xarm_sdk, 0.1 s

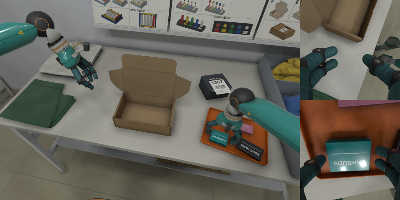R 534 -334 832, 0 -1 -100, -22 -98 1, 80, tips 0 -48 146, 12 49 147, -12 49 147. L 549 200 1029, 1 -43 -90, -94 -32 14, 40, tips 0 29 146, 12 -28 147, -12 -28 147. Base. Camera 124 -123 1477, 64 14 -76, 21 -98 -1
right.set_servo_cartesian([533.6, -333.6, 832.3, 179.3, 0.0, -12.8])
right.set_gripper_position(540)
right.move_thumb(0.0, -48.3, 145.6)
right.move_index(11.5, 48.6, 146.8)
right.move_middle(-11.5, 49.2, 146.9)
left.set_servo_cartesian([548.5, 200.5, 1029.1, 171.3, -23.9, -67.7])
left.set_gripper_position(269)
left.move_thumb(0.0, 29.1, 145.7)
left.move_index(11.5, -27.9, 146.7)
left.move_middle(-11.5, -27.7, 146.7)
base.move(0.0, 0.0, 0.0)

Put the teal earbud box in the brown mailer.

right.set_servo_cartesian([533.8, -333.6, 829.1, 179.3, -0.2, -12.8])
right.set_gripper_position(489)
right.move_thumb(0.0, -44.7, 145.6)
right.move_index(11.5, 43.7, 146.8)
right.move_middle(-11.5, 45.2, 146.9)
left.set_servo_cartesian([548.6, 200.4, 1028.8, 171.3, -23.8, -67.7])
left.move_thumb(0.0, 29.2, 145.6)
left.move_index(11.5, -28.1, 146.7)
left.move_middle(-11.5, -27.4, 146.6)
base.move(0.1, 0.2, 0.0)
